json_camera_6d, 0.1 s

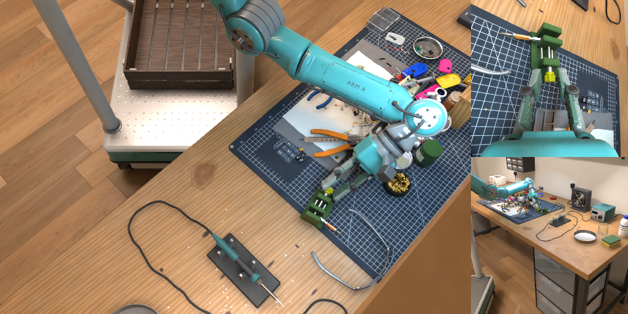R 214 68 889, -68 63 39, -73 -65 -23, 24. Camera 858, -1 -45 -89
{"arm": {"position": [0.214, 0.068, 0.889], "rotation": [-0.109, 0.437, -0.893, -0.728, -0.647, -0.227], "gripper": 0.024}}

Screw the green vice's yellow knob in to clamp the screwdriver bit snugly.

{"arm": {"position": [0.214, 0.068, 0.889], "rotation": [-0.112, 0.435, -0.893, -0.730, -0.646, -0.223], "gripper": 0.012}}
